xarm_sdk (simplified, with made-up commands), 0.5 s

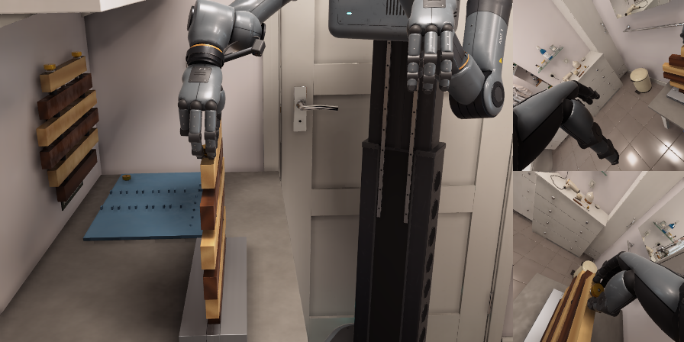R 698 -75 352, 0 -1 -100, 91 41 -1, 30, tips 17 24 124, 26 70 125, 6 70 125, -13 40 65. L 508 216 464, 0 0 -100, -94 -33 0, 96, tips 17 13 122, 29 -106 123, 6 -107 125, -18 -107 121. Camera 1424 491 627, -79 -51 -33, -54 84 -2
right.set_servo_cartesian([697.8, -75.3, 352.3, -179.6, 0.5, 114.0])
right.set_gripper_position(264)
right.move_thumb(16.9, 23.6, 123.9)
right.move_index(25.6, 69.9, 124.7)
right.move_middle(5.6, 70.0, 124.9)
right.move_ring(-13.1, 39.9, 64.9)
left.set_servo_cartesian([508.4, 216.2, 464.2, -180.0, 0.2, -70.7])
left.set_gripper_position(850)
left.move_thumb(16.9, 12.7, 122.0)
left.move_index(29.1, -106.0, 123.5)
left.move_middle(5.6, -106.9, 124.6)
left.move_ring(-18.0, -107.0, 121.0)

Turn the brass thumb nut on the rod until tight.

right.set_servo_cartesian([699.5, -75.0, 353.7, -180.4, 0.0, 132.5])
right.set_gripper_position(163)
right.move_thumb(17.1, 26.0, 123.2)
right.move_index(25.1, 60.0, 124.7)
right.move_middle(5.6, 63.8, 124.1)
right.move_ring(-13.2, 40.5, 67.2)
left.set_servo_cartesian([508.9, 216.2, 464.1, -180.0, 0.2, -70.6])
